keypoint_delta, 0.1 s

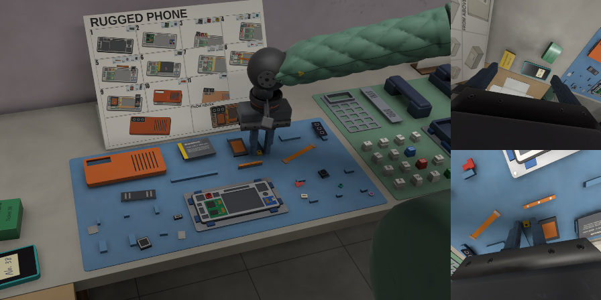R 110 723 885, 0 100 0, -98 0 -20, 21. L -490 508 589, 0 100 0, 88 0 47, 110. Camera 1506, 3 64 77, 100 -4 0

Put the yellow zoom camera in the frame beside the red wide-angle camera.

R500507500499499500499499500 L500500501500501499500501500
